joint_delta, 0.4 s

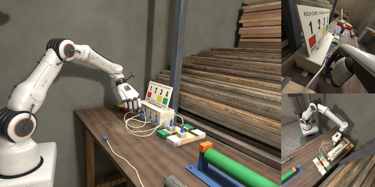R joints -41 33 80 -68 94 108, 641 290 39, 25 5 -97, 20 -98 0, 0, tips 24 51 156, 26 78 158, 9 65 88, -15 61 79, -32 59 72. Torso joints 398. Base. Camera 266 -809 443, 33 91 -24, 94 -33 5

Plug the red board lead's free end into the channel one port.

R500497503500500500501t501506497i501494497m500499502r500500501l501500501 B500500500
